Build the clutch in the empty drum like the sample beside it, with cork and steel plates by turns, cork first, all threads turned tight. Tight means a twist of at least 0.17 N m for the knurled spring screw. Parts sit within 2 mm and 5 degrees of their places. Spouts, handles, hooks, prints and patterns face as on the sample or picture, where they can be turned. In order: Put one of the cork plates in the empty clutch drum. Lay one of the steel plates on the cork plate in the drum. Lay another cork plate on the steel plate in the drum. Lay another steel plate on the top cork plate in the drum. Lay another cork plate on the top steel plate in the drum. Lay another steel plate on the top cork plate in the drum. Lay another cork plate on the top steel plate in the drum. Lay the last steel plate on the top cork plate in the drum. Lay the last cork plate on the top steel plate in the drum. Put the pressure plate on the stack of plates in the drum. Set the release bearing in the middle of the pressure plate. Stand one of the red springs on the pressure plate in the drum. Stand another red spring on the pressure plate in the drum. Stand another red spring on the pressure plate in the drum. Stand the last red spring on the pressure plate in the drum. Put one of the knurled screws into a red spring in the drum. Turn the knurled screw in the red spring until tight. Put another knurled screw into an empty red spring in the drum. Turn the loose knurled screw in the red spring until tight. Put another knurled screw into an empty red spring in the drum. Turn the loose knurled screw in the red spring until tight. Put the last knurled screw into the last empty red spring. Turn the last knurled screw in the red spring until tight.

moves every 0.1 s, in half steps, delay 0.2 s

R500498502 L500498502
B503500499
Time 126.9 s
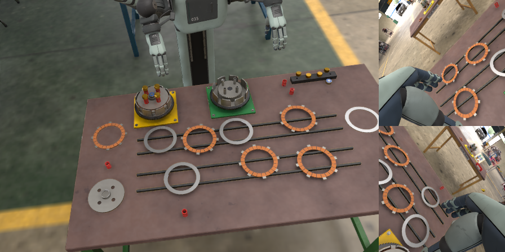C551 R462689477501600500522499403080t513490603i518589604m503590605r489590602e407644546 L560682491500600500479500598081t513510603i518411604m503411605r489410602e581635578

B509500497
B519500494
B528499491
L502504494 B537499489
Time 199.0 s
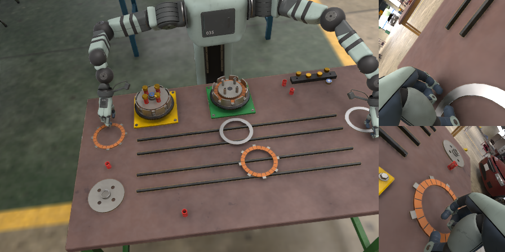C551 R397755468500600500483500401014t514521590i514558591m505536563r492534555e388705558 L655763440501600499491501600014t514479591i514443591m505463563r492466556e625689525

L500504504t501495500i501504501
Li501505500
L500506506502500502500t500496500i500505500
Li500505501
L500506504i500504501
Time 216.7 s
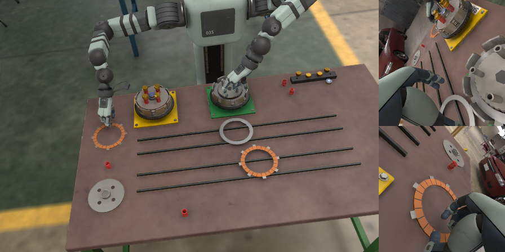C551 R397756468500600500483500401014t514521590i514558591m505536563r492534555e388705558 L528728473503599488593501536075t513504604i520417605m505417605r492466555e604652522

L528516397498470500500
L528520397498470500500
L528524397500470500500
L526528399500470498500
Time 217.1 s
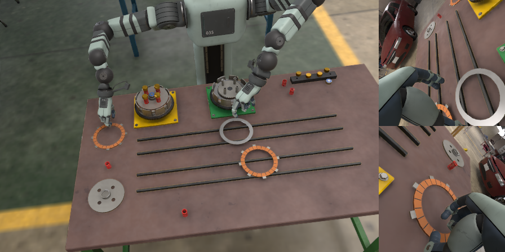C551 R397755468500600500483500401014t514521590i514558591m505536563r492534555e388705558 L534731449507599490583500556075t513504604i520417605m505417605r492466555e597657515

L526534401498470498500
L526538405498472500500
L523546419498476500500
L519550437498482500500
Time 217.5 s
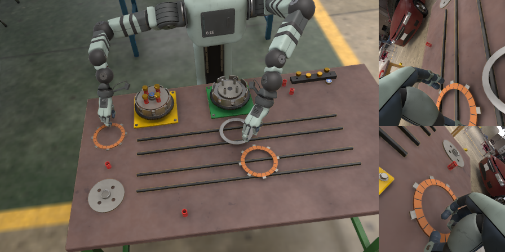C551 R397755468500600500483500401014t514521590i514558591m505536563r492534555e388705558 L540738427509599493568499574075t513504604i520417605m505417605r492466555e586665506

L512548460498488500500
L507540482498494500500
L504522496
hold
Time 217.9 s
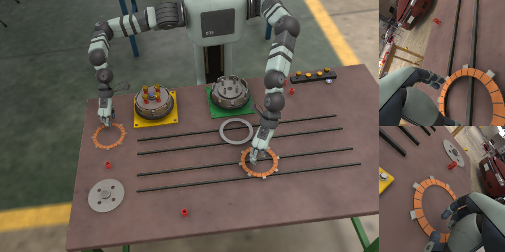C551 R397756468500600500483500401014t514521590i514558591m505536563r492534555e388705558 L543750412510599494556499583075t513504604i520417605m505417605r492466555e574681499

L502498502
hold
hold
L500512506
L498526510
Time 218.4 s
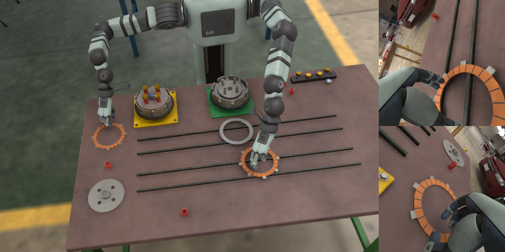C551 R397755468500600500483500401014t514521590i514558591m505536563r492534555e388705558 L544752411510599494556499583075t513504604i520417605m505417605r492466555e574682499

L498530508
L500526504
L502514504
L502504504
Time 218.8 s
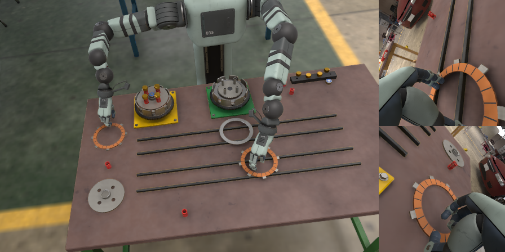C551 R397755468500600500483500401014t514521590i514558591m505536563r492534555e388705558 L543756412510599494556499583075t513504604i520417605m505417605r492466555e574684498

hold
hold
Lt498509498i499490497m498490499
hold
Lt498508497i499490496m498490498
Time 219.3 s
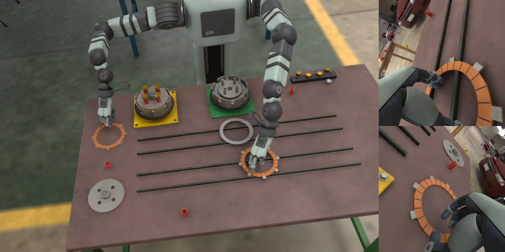C551 R397755468500600500483500401014t514521590i514558591m505536563r492534555e388705558 L543758412510599494556499583075t513504604i520417605m505417605r492466555e574685498

Lt499515495i499490496m498490498
Lt499517494i500490496m498490498
Lm499490498
Lt500518494i502490496
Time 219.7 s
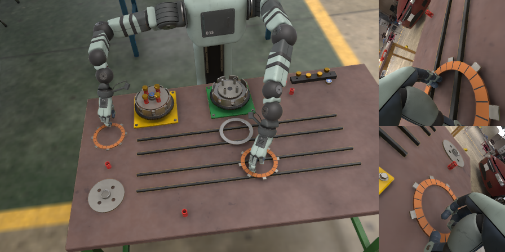C551 R397755468500600500483500401014t514521590i514558591m505536563r492534555e388705558 L543758412510599494556499583079t511503605i518411604m503412605r492466555e574685498

Lt500519493i503490496m501490497
Lt501519493i504491496
hold
hold
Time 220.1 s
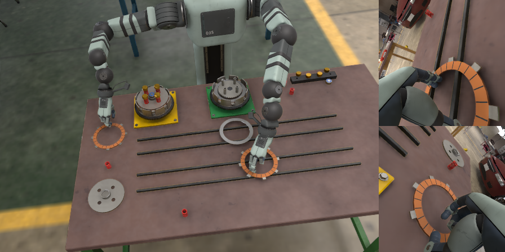C551 R397755468500600500483500401014t514521590i514558591m505536563r492534555e388705558 L543758412510599494556499583080t510503605i518411604m503411605r492466555e574685498

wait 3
L502500504
hold
hold
L502482504
L502464508
L499446520500504500500
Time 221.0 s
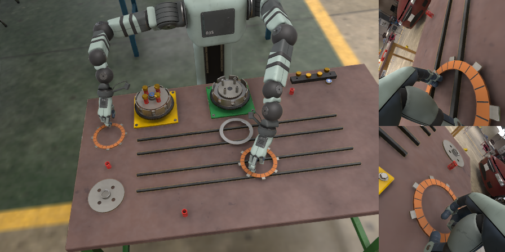C551 R397755468500600500483500401014t514521590i514558591m505536563r492534555e388705558 L543758412510599494556500583080t511503605i520411604m505411605r492466555e574685498

L494436536500508500500e529450513
L490434558500514500500
L487438576500520500500
L482444587500524502500
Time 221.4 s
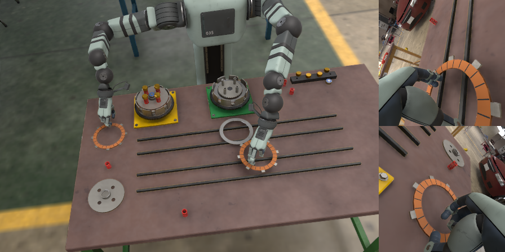C551 R397755468500600500483500401014t514521590i514558591m505536563r492534555e388705558 L542747417510599493559499580080t511504605i520411604m505411605r492466555e581673502

L480452593500526502500
L480460595502526500500
L480466597502528500500e539466536
L480472599502528500500e539472536
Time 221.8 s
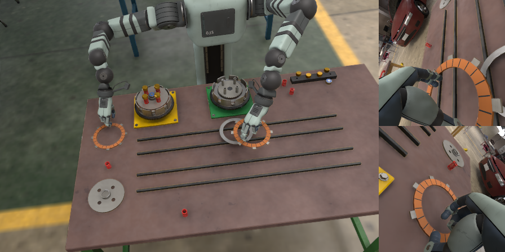C551 R397755468500600500483500401014t514521590i514558591m505536563r492534555e388705558 L538736433509599491571500570081t511504605i520410604m505411605r492466555e590662508

L480474601502528500500e535474536
L480476601500528500500
L480480599500528500500
L478484601502528500500
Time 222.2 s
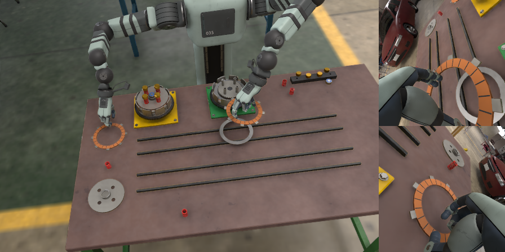C551 R397755468500600500483500401014t514521590i514558591m505536563r492534555e388705558 L533729457507599490586499551081t511504605i520410604m505411605r492466555e600653519

L478490601502528500500
L480498601500528500500
L480504599500528500500e515498513
L482520583502522500500
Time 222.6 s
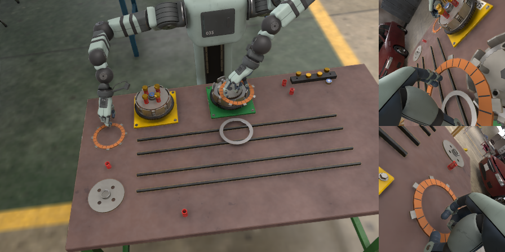C551 R397755468500600500483500401014t514521590i514558591m505536563r492534555e388705558 L528727476505599489594499535081t511504605i520410604m505411605r492466555e604650524

L489536560502516500500
L495542534
L500538510
L502524502500502500500
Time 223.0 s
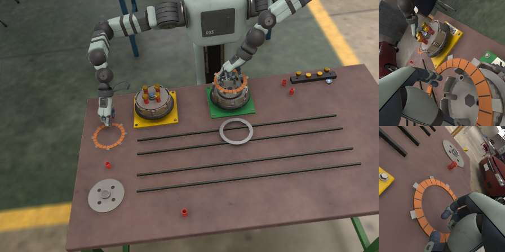C551 R397755468500600500483500401014t514521590i514558591m505536563r492534555e388705558 L524731494503599488598499518081t511504605i520410604m505411605r492466555e606651525

hold
hold
hold
hold
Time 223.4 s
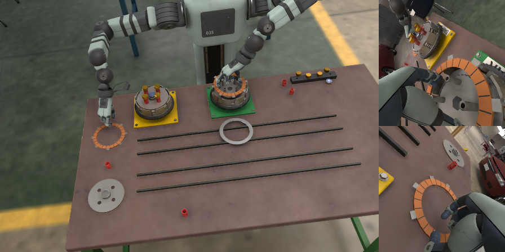C551 R397755468500600500483500401014t514521590i514558591m505536563r492534555e388705558 L524736495503599488599499517081t511504605i520410604m505411605r492466555e605653523

hold
L502498500
hold
hold
hold
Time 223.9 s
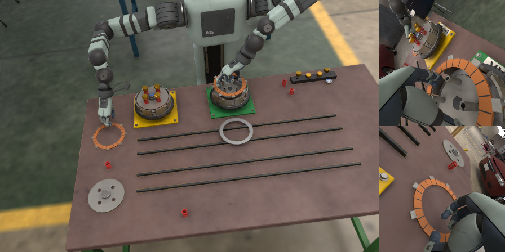C551 R397755468500600500483500401014t514521590i514558591m505536563r492534555e388705558 L524736495503599488599499517081t511504605i520410604m505411605r492466555e605653523

L502508500494506498500
L502518498490512494500
L502520498
L502516500498502498500
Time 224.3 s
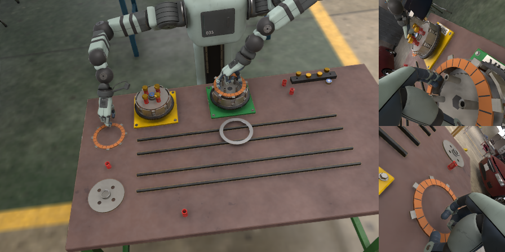C551 R397755468500600500483500401014t514521590i514558591m505536563r492534555e388705558 L524738494504599485599498514081t511504605i520410604m505411605r492466555e605653522

L502510502
hold
hold
Lt501501500i500507502m500504501
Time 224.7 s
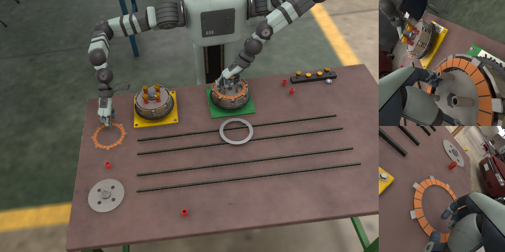C551 R397755468500600500483500401014t514521590i514558591m505536563r492534555e388705558 L524741494506598484599496511081t511504605i520410604m505411605r492466555e603654520

Lt501498500i500509502m500507501
hold
L504500502t501499500i500503501m501500500
Lt501492501i500507501m500504500r500500499
Lt501482501i499512502m500509500r500500497
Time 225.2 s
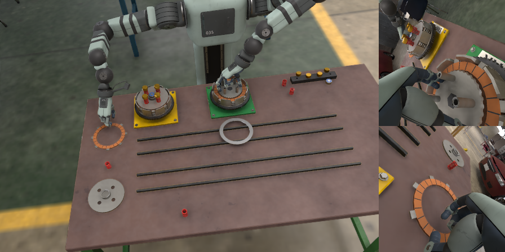C551 R397755468500600500483500401014t514521590i514558591m505536563r492534555e388705558 L524740494505598484599496511074t512503605i520415605m505417605r492466555e603654520

Lt501476500i499515502m500513500
Lt501482499i499513501r500500498
Lt499516498i501497499m500494500r500500503
Li501493498r500500503
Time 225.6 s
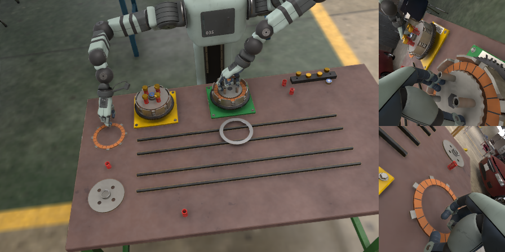C551 R397755468500600500483500401014t514521590i514558591m505536563r492534555e388705558 L524740494505598483599497511051t513487606i519422606m505425605r492466553e603654520

Li501492498
Li501494499
Li501496499
L500498502i501496500m500499500
